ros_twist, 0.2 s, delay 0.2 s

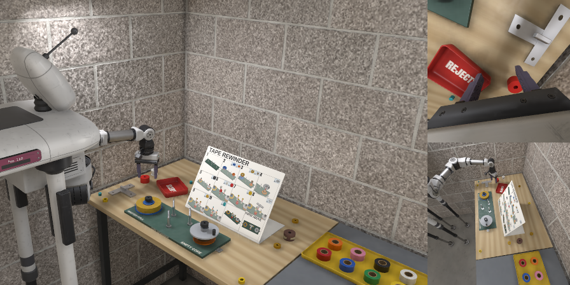R 788 281 76, 0 0 -100, -60 80 0, 70. Base. Camera -405 -1215 996, 69 62 -36, 68 -74 3

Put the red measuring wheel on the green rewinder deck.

twist: {linear: {x: 0.063, y: 0.109, z: -0.038}, angular: {x: 0.00, y: -0.01, z: 0.18}}
gripper: {position: 0.070}
cmd_vel: {linear: {x: 0.000, y: 0.000}, angular: {z: 0.00}}
